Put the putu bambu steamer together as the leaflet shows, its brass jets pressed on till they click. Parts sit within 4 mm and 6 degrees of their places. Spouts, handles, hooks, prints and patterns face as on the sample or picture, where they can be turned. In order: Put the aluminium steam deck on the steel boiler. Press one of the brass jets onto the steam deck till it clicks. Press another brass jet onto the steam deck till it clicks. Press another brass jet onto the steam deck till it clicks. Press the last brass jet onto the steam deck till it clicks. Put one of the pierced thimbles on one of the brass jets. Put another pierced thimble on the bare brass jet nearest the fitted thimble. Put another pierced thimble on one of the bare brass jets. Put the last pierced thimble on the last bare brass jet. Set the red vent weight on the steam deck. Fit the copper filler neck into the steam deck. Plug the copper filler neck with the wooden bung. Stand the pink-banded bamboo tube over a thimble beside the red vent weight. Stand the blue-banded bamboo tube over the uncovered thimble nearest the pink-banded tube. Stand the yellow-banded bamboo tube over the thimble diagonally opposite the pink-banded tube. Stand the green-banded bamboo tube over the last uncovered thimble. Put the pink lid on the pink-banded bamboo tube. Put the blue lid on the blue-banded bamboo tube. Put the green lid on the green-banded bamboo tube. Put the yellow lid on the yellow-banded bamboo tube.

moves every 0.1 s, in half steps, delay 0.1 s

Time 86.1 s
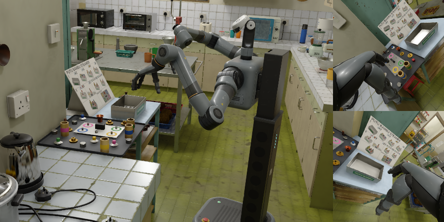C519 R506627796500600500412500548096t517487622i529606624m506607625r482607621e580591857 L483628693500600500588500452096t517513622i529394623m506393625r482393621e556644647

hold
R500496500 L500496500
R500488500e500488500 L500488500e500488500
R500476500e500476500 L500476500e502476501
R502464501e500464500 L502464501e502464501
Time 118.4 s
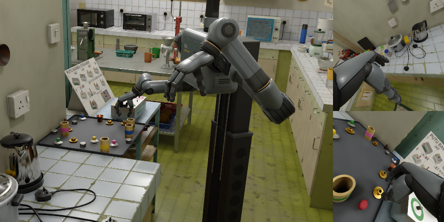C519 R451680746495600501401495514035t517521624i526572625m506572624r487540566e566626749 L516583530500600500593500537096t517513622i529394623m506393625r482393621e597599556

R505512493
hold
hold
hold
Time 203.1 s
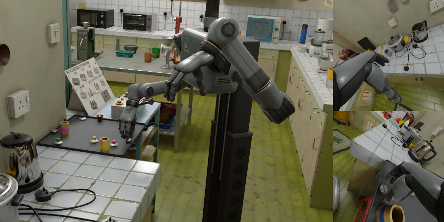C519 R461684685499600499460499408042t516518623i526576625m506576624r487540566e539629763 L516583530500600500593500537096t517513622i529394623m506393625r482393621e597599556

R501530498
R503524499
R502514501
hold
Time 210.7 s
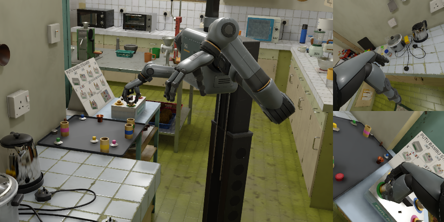C519 R458669772498600500400498497027t516523624i525566625m506568625r486543556e570620754 L516583530500600500593500537096t517513622i529394623m506393625r482393621e597599556

Rt501493500r500499505
Rt501497500r500499505
Rr500499505
Ri500500499r500499505
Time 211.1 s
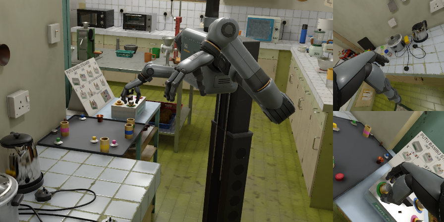C519 R458669772498600501400498497046t517516624i526578625m506578625r487541562e570620754 L516583530500600500593500537096t517513622i529394623m506393625r482393621e597599556

R498496499
R500486500
R500476500
R500472500
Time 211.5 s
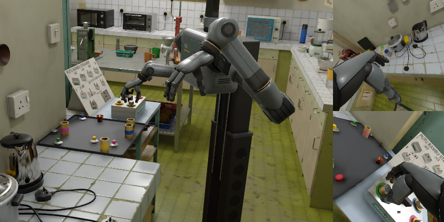C519 R458667772498600501400498497045t517516624i526578624m506578625r487541566e570620755 L516583530500600500593500537096t517513622i529394623m506393625r482393621e597599556

R500476500
hold
R500496500
hold
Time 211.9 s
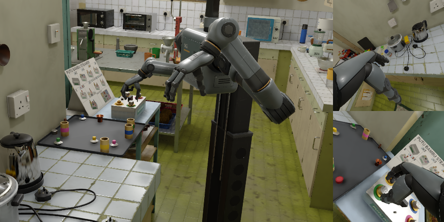C519 R458663772498600501400498497045t517516624i526578624m506578625r487541566e570619756 L516583530500600500593500537096t517513622i529394623m506393625r482393621e597599556

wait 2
Rt500496501i501505502m500494497
Rt499486501i501515502m500478485
Rt500477499i502521500m500468466
Rt500476497i502519498m500474458
Ri501514497m500488466
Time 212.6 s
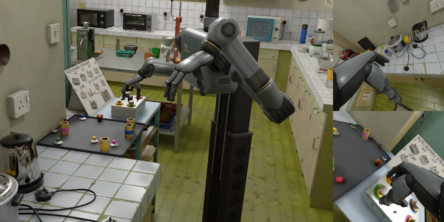C519 R458663772498600501400498497054t516504625i528592626m506556610r487541566e570619756 L516583530500600500593500537096t517513622i529394623m506393625r482393621e597599556

Rm500497486
Rm500499494
Ri500501500m500500497
hold
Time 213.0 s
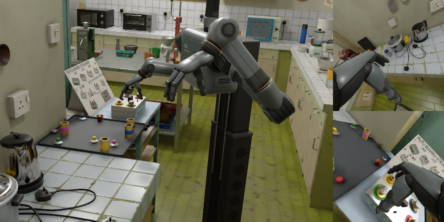C519 R458663772498600501400498497070t517488622i529605624m506544578r487541566e570619756 L516583530500600500593500537096t517513622i529394623m506393625r482393621e597599556

hold
hold
hold
R490484498499498502500t500509502i500498501
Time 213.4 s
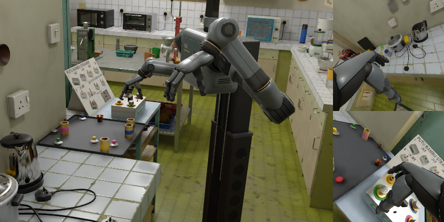C519 R458663772498600501400498497071t517487622i529605624m506544575r487541566e570619756 L516583530500600500593500537096t517513622i529394623m506393625r482393621e597599556

R475470492500492504500t500514502i499493501
R454466476503482508500t500517501i499489501
R434472461504474511500t500513500i499489500
R424480448505470513500t500511500i499488500
